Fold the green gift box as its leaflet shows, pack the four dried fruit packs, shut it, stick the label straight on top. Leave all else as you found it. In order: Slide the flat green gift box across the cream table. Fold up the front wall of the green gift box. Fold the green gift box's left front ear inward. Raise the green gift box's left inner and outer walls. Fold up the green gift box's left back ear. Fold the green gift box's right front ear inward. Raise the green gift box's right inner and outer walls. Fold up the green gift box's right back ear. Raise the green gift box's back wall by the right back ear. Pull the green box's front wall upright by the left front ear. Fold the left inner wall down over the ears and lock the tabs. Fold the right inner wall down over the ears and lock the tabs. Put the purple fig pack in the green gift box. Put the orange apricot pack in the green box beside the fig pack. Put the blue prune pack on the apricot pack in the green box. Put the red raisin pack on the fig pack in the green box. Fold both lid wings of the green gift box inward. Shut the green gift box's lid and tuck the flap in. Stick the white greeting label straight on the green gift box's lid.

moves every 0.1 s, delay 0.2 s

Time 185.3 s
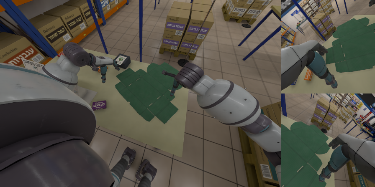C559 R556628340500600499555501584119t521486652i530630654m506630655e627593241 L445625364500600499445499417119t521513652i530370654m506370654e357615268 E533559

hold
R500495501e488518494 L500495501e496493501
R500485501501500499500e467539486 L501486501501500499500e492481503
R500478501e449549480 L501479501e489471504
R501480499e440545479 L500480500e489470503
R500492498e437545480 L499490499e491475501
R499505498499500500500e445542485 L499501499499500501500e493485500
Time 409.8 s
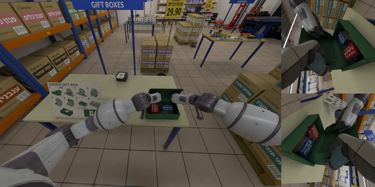C545 R565638372517563576403498523000t522538653i526559652m509554580e655583242 L517637372484563576403502478000t522462653i526442652m508445579e396628294 E508545

R500513489515497500500t500512497e492532467 L499514489515502500500
R500509492511498500500t500513497i501493498e492525476 L499510493510502500500
Re495514487 L500505496
hold
Rt501514496i501493497
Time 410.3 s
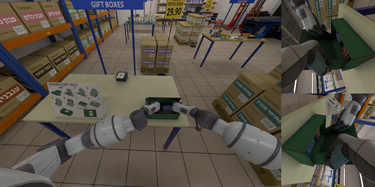C545 R566643366513541590402493518000t521538653i526558652m509556579e653595227 L516642366487541590402507483000t522461653i526442652m508444578e391635279 E508545

hold
Lt500493498i501504498
Lt500499500i500501500
Lt500501500i500499500
L501500500
Lt501500500i500498500
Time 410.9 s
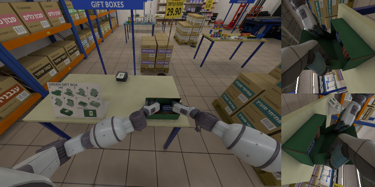C545 R566643366513540591402493518000t521538653i526557652m509556579e653596226 L516643366487540591402507483000t521462653i526442652m508444578e390635279 E508545

hold
Lt501502499i499495500
Lt501505499i498486501m500501506
Lt501509499i497479502m500500507
Lt501511499i497478502m500501510
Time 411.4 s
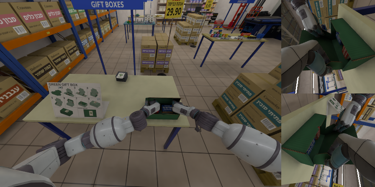C545 R566643366513540591402493517000t521538653i526557652m509556579e653596226 L516642366487540591402507483004t521466653i526440652m508444578e390635279 E508545

Lt501513499i497482501m500500505
Lt502514499i498485500
Lt502515499i499487500m500500503
Lt501513500i499488500m500500503
Lt499507501i499489500
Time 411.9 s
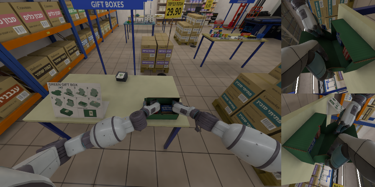C545 R566643366513540591402492517000t520539653i526557652m509556579e653596226 L516642366488540591402507483036t521484652i522411654m508445588e391635279 E508545

Lt499505501i500489500m500501503
Lt499505501i500489500m500501502
Lt499505500i500491500
Lt500503500i500494500
Lt500500501
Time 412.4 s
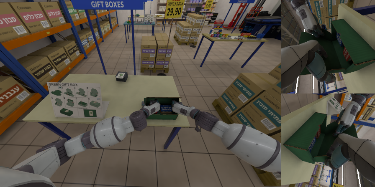C545 R566643366513540591402492517000t520539653i526557652m509556579e653596226 L516642366488540591402507483059t521498653i521393654m508446593e391635279 E508545

Lt500498500
Lt500497500
Lt500497500
hold
L501497494
L503491480
L505486466e502505492
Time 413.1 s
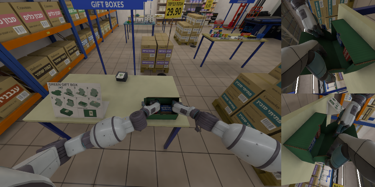C545 R566643366513540591402492517000t520539653i526557652m509556579e653596226 L516642366488540591402507483061t521498653i521387654m508446593e391635279 E508545

Rt504513497i501494498 L506483460e503507490
L508479463503500501500e507507493
L514472472507502502500
L520463483512505503500
L524457493515507504500
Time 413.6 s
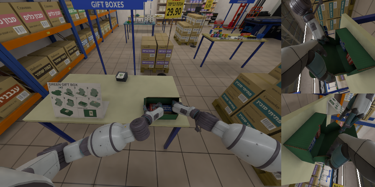C545 R566643366513540591402492517000t520539653i526557652m509556579e653596226 L519634350488538592402507484061t521498653i521387654m508446593e392638275 E508545

L525456497517507505500
L526455500518507505500
L527459503518507505500e515491526
L529467512518506503500e516491525
L531481521518505502500
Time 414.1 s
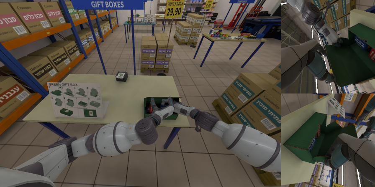C545 R566643366513540591402492517000t520539653i526556652m509556579e653596226 L532611347497511599400503497061t521498653i521387654m508446593e399637283 E508545

L531498528517502501500
L526510527514501500500
L515518517508501500500
L505517507
L499511501
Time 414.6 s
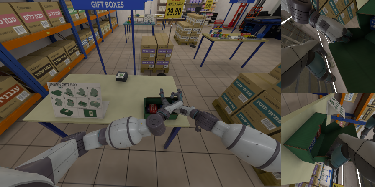C545 R566643366513540591402492517000t520539653i526556652m509556579e653596226 L546606358502484599400500502061t521498653i521387654m508446593e410637289 E508545

hold
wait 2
Rt503508498i501497499
Rt500501500i500499500
R500500500t500499500i500501500
hold
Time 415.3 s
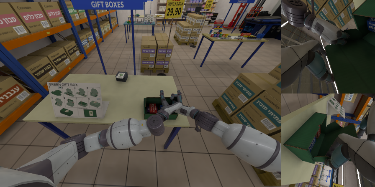C545 R566643366513540591402492517000t520539653i526557652m509556579e653596226 L547609358503483598400500503061t521498653i521387654m508446593e410639287 E508545

Rt501499500i500501500
Ri499504501
Rt501497500i499509501
Rt501494499i497521500m500499506
Rt502490499i496527501m500500507
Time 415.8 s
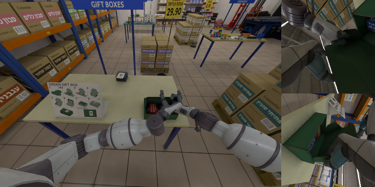C545 R566643366513540591402492517000t520536653i527556652m509556579e653596226 L547609358503483598400500503061t521498653i521387654m508446593e410639287 E508545

Rt501490500i497523501m500500507
Rt501490501i498516502m500501505
Rt500491501i499511501
Rt500490500i499511501m500500503
Rt500489500i499511500m500500503
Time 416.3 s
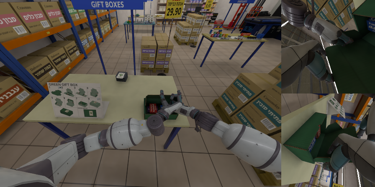C545 R566643366513540591402492517028t521523653i523587654m509556587e653596226 L547609358503483598400500503061t521498653i521387654m508446593e410639287 E508545

Rt500489500i499511500m500498504
Rt500489500i500511500
Rt500489500i500511500m500499502 Li501500501
Rt500488500i500511500
Rt500488500i500511500
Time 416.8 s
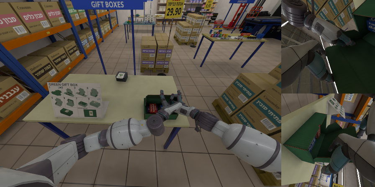C545 R566643366513540591402492517052t521507654i521604655m509554592e653596226 L547609358503483598400500503061t521498653i521387654m508446593e410639287 E508545

Ri500508500 Lt500498500i500502500
Rt500498500 Lt500492500i500507500m500500497
Lt501487501i501513501m500501496
Rt500503500 Lt501488500i501512500
Lt501496500i501504500m500500496
